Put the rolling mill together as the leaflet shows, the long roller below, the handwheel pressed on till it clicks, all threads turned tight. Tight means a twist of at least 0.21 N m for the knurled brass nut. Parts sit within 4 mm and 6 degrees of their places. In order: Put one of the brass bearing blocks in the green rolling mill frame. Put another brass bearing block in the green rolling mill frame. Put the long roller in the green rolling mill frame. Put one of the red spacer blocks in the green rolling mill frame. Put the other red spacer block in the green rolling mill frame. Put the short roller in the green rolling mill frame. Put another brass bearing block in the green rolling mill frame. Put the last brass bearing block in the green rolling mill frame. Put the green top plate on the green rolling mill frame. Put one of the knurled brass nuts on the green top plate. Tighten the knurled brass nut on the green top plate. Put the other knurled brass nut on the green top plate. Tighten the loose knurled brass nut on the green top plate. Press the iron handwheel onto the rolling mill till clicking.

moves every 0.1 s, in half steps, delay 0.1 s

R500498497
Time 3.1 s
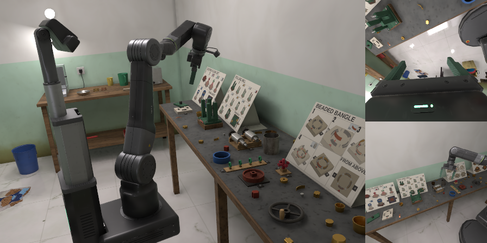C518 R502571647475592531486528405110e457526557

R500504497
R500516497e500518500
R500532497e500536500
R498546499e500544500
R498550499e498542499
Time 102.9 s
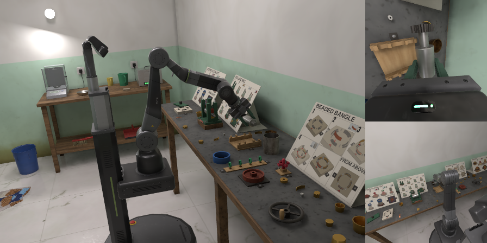C518 R574635658557581514578441521043e459543657

R475444542500500494500
R468438552501500492500
R463428565503500493500
R457424573505498493500
R454428576505498493500
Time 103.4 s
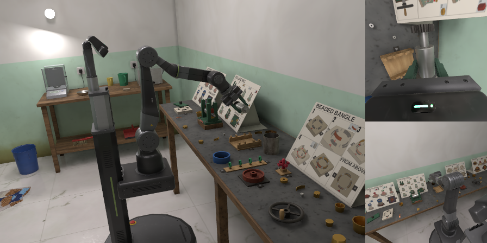C518 R566619673562577514575437521043e444541656

R453434580506498496500
R452438582509498499500
R453448578511496500500
R456458571511496500500
R463470559510496502500
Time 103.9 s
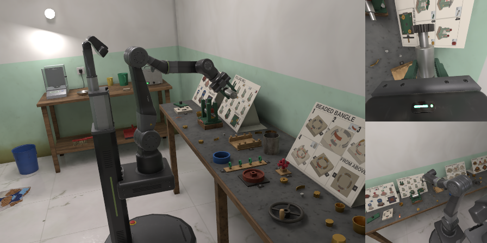C518 R555607692562576520574435519043e434541653

R467476554510496502500
R461482564509498504500
R453484580507498505500
R445492588503498503500
R444500592500498504500
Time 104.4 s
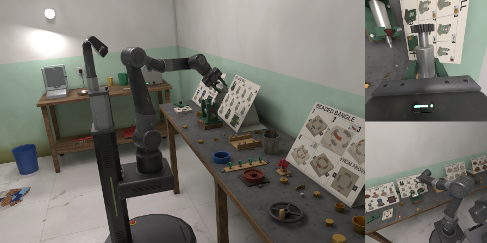C518 R544603713559577525576437517043e432541651

R444510590496500505500
R446516586492502503500
R453520574491502501500
R461520560493502501500
R472524543493502501500
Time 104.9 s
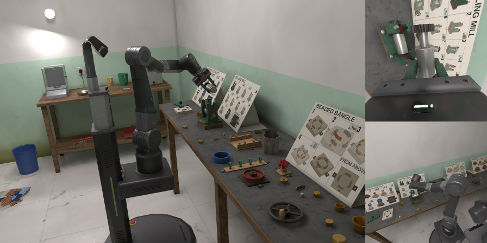C518 R531609734557580518578441520043e438541657

R480532529496502500500
R487540516497500501500
R491540507
R496522500
hold
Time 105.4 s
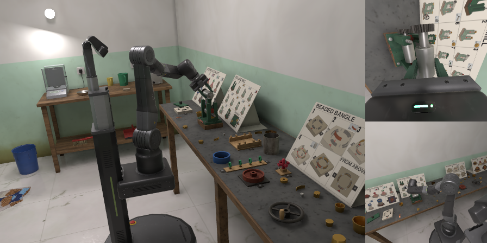C518 R528619739556582515579442522043e441541663

R497492497
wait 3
R497492497503500499500
R498490495
hold
R499492497
